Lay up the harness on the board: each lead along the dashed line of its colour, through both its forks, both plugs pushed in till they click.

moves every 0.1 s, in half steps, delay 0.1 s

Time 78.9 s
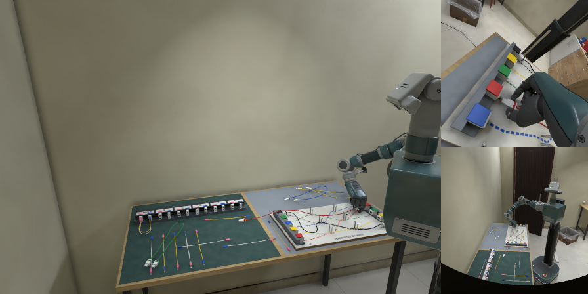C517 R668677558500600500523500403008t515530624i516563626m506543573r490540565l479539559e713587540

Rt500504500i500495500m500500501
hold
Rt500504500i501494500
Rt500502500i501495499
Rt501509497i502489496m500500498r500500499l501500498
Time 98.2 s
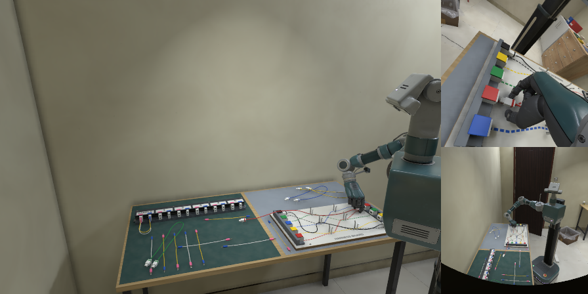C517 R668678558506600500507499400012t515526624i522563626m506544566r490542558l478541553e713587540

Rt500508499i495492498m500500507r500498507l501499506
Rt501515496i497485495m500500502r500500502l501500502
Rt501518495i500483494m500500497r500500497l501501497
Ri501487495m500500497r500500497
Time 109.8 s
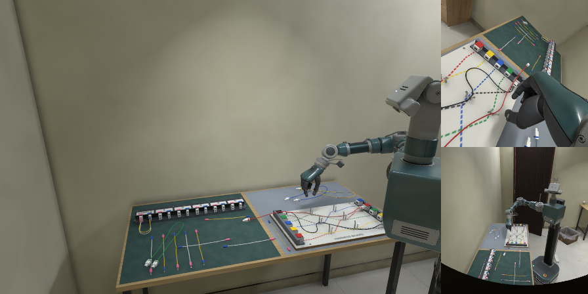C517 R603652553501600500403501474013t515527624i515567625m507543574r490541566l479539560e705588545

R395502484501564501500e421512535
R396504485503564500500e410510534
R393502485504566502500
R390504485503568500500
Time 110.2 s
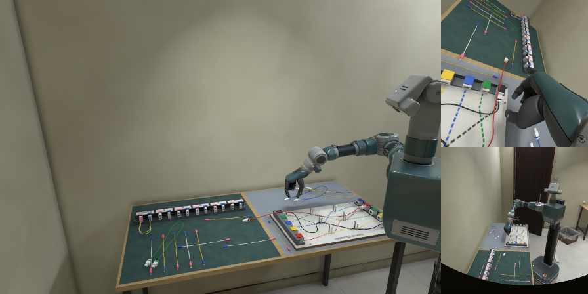C517 R584652551501600499401501513013t515527624i515567625m507543574r490541566l479539560e690591552

R388502485503570500500
R386504486503572500500
R388506485503572500500e345524493
R393510485503572500500e343518479
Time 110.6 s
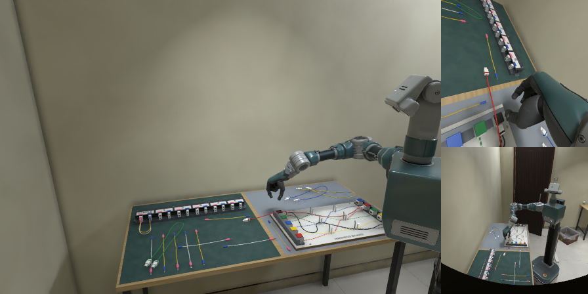C517 R559653548500600499422501562013t515527624i515567625m507543574r490541566l479539560e663596556

R399518485503570500500
R409530487503570500500
R420544488501568499500
R431554489501566499500
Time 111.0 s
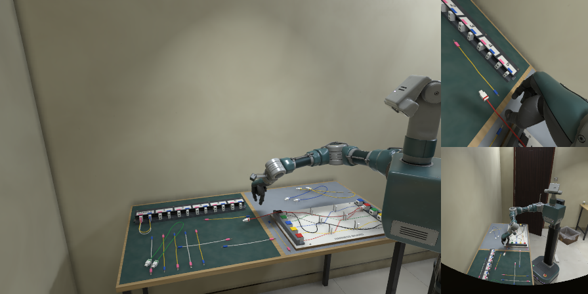C517 R539657546500600499460501592013t515527624i515567625m507543574r490541566l479539560e633600551

R448550490501556499500
R466536492503540500500
R483518496503522500500
R496508498
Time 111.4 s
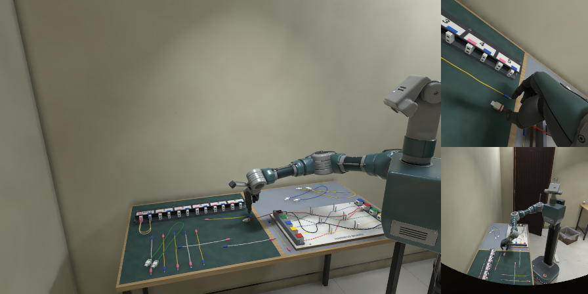C517 R529666545500600499494501600013t515527624i515567625m507543574r490541566l479539560e614607539

hold
hold
hold
R497506497500500494500e488494487
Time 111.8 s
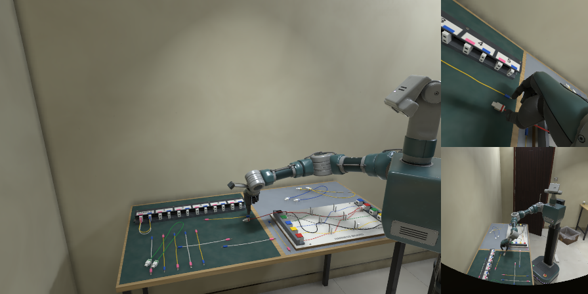C517 R529667545500600500496500600013t515527624i515567625m507543574r490541566l479539560e612608537

R495518497501500489500
R490534495500500479500
R490548495502502472500
R493544495501502477500
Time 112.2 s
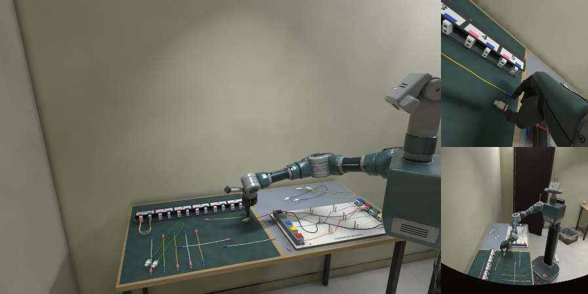C517 R528671545508600500496501600013t515527624i515567625m507543574r490541566l479539560e608608533

R500538497502500487500
R504526499
R504516499
R503506497
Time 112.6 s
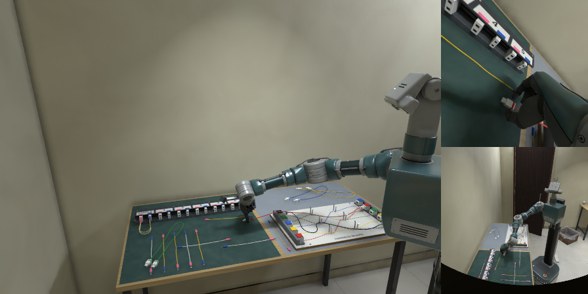C517 R528679545519598500497500600013t515527624i515567625m507543574r490541566l479539560e602611526

hold
hold
Rt500502500i500498500
Rt499504500i500496500
hold
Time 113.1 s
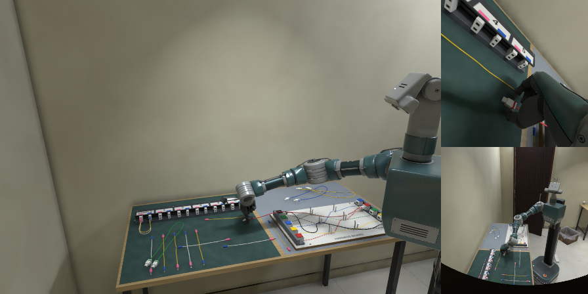C517 R528680545519598500497500600012t515528624i515566625m507543574r490541566l479539560e602612526

R500500497t500504500i500496500
Rt500503500i500496500
Rt500503500i500496500
Rt500504500i500496500
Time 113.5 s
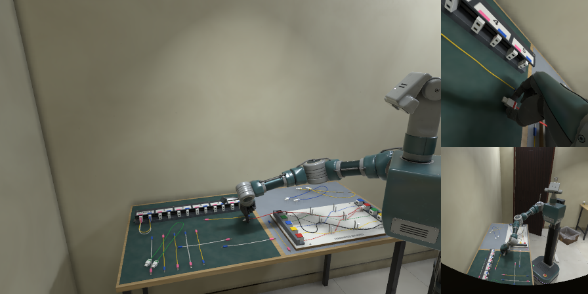C517 R528680545519598500497500600005t515532624i515561625m507543574r490541566l479539560e602612526

Rt501500500i500499500
Rt501506498i501493498m500500499r500500499l500500499
Rt501513496i502486495m500500497r500500497l500500497
Rt501518494i503483493l501500497
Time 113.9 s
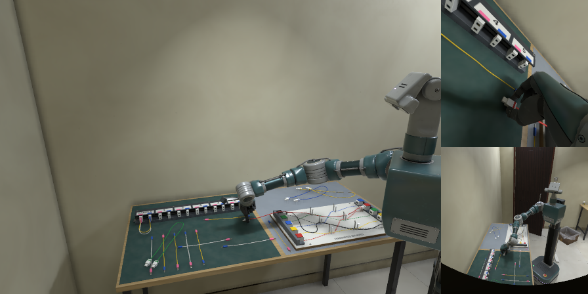C517 R528680545519598500497500600003t515533624i516559625m507543573r490541565l479539559e602612526

Rm500500497r500500497
Rt502518494i503483494m500500497r500500497l501501498
Ri503484494m500500497l501500498
Rm500500497r500500497l500500498
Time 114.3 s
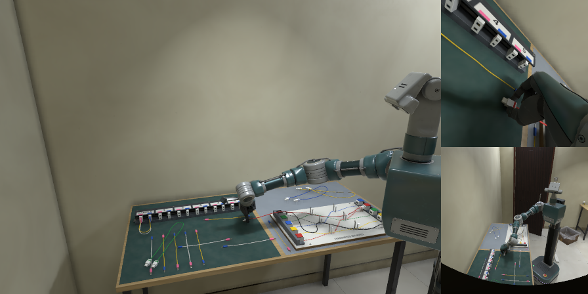C517 R528680545519598500497500600002t515534624i516558625m507544569r490541561l479540555e602612526

Rm500500497l500500498
Rm500500497r500501497l500500498
hold
R501492499m500501497r500501498l500501498
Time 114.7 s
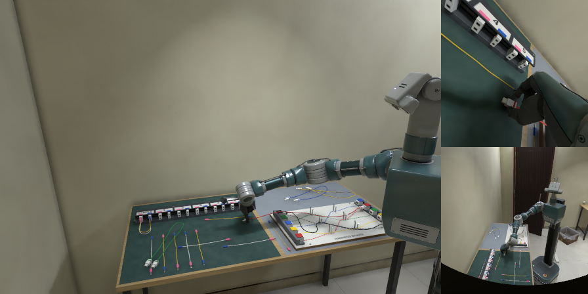C517 R528680545519598500497500600002t515534624i516559625m507544565r490541558l479540553e602612526

R501482499
R500458497500500503500
R502432496499500508500t503518494r500501499l500501499e512468529
R500406497497498518500e528456547
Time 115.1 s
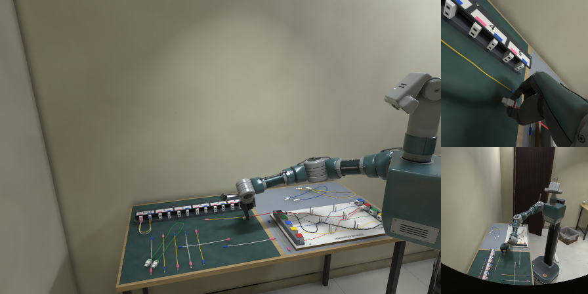C517 R528675545517598500497500600002t515534624i517559625m507545563r490542557l478541551e603610527

R501388499495496528500
R503376497495494537500
R506372498495492539500
R511372498492492536500e561456550
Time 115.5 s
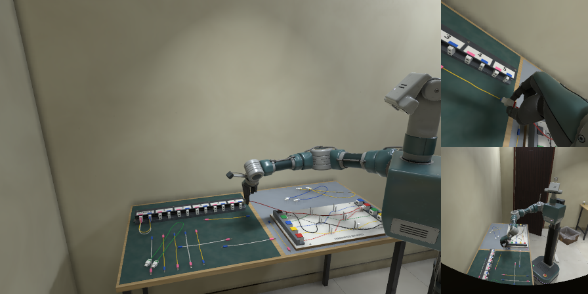C517 R528652545496600498493502600002t515534624i516559625m507545563r490542556l478541551e611602538

R518372500491492532500
R523382493491492526500
R525398477493490522500
R524422452492488518500
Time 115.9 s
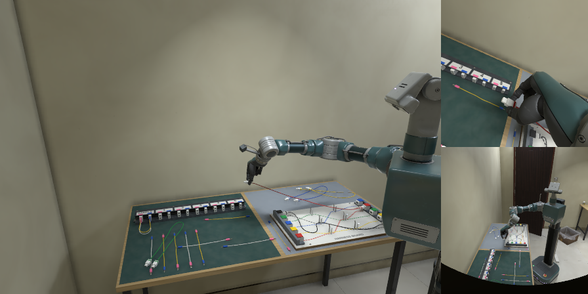C517 R530630545477597493488504599002t515534624i516559625m507545563r490542556l478541551e624594547

R524448425494486514500e519492510
R526474400492484509500e510496505
R527488385494482505500
R531496379494480502500
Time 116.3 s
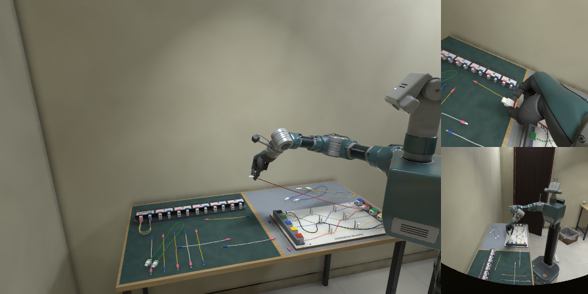C517 R535618531468594486478507597002t515534624i516559625m507545563r490542556l478541551e629591550

R537500376493478498500
R544502378492476494500
R548502380494476490500e472496487
R551500383494476487500e472460487
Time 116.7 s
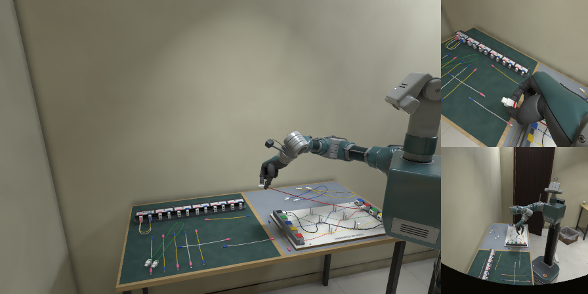C517 R543618504472593476462512592002t515534624i516559625m507545563r490542556l478541551e625593548

R555500384494476481500e467432484
R553506391496478477500
R548522401497480476500
R526544418498482483500t504518494r499501500e461484474
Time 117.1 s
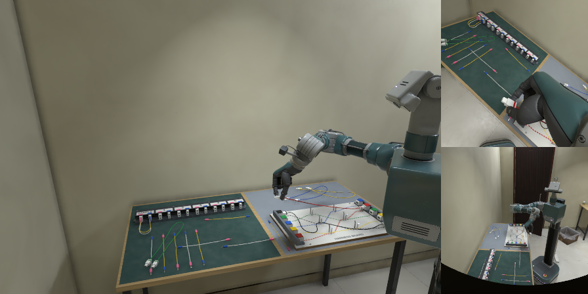C517 R555619482487595470450520584002t515534624i516559625m507545563r490542556l478541551e618584544

R502576439502484490500e466502477
R484598458503488497500
R478608469503492500500
R477604477504494502500e481550482
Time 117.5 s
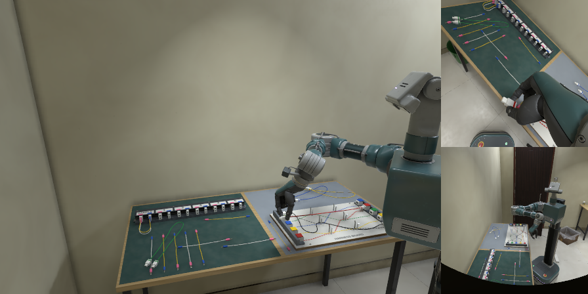C517 R555635470496595470443523579002t516535624i516559625m507545563r489543556l478541551e610586539

R484600482505496503500
R489580488504496502500
R500552494
R511504506496498498500
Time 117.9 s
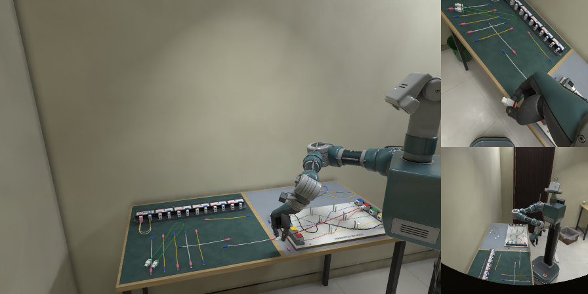C517 R552653468497596472440520578002t516535624i516559625m507545563r489543556l478541551e607596535

R524456518492496497500
R534416529488494492500e548450545
R538394533487490488500
R538384533485490486500
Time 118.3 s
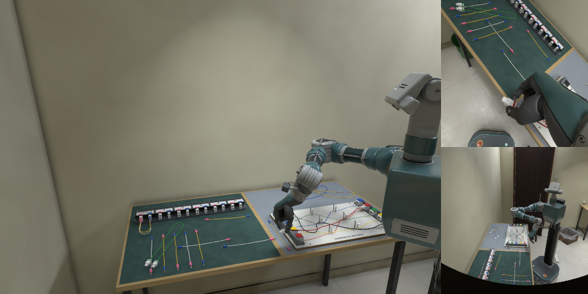C517 R556646471500595468439526575002t516534624i516559625m507545563r489543556l478541551e612593540

R539382532484488485500
R544394520484488482500
R552414499486484481500
R560446468489482478500
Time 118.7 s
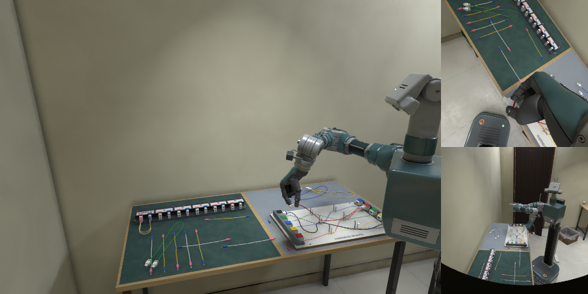C517 R565623478512590458437539567002t516534624i516559625m507545563r489543556l478541551e623583547

R569480436493478477500
R553516421497480479500e455494473
R522548425502486487500e444510467
R488576438507494499500
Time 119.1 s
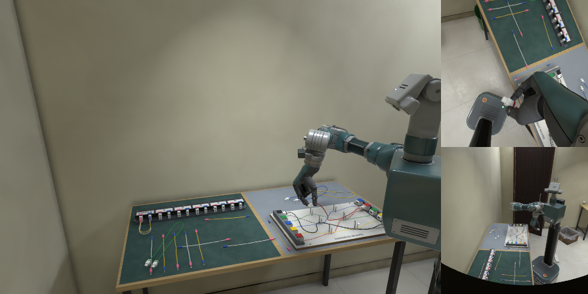C517 R578619466532584456436553555002t516534624i516559625m507545563r489543556l478541551e620579546

R466594450509500508500
R456600462513504512500
R452596473515506516500
R457590482517508519500
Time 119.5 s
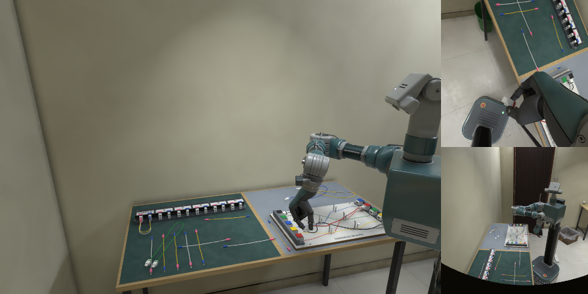C517 R572635458529588462434547558002t516535624i516559625m507545563r489543556l478541551e608586538

R461584489520508522500
R465576494520510522500
R472568498519508521500
R482562500513508518500e489540478
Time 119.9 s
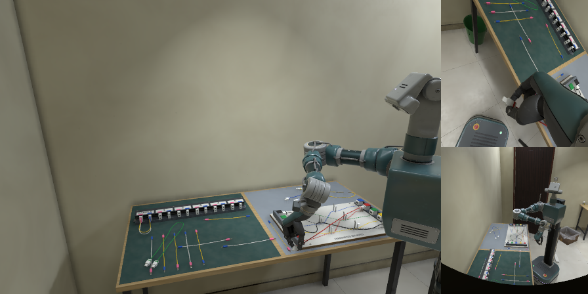C517 R563653456515595472432530566002t516535624i516559625m507545563r489543556l478541551e601593531

R490560501510506515500
R494552502508504509500
R498534507505502506500
R499516508503502503500
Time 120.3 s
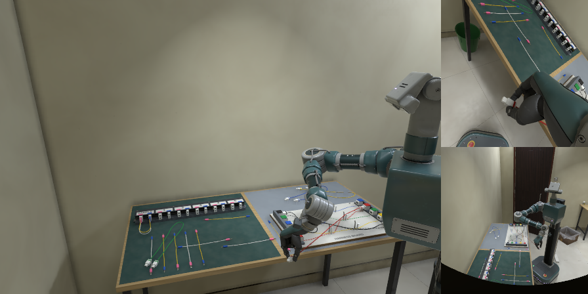C517 R560666457504598480432518571002t516535624i516559625m507545563r489543556l478541551e599601527

R501506507501502501500
hold
hold
hold
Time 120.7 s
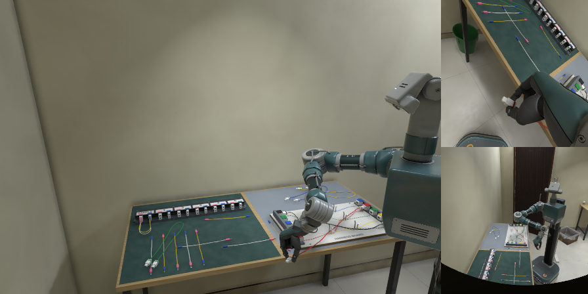C517 R560667459503598480433516572002t517534624i516559625m507545563r489543556l478541551e600602528

hold
R507484505497498500500
R515466516494498500500
R532442536487496501500
R545424554480494502500e588454587
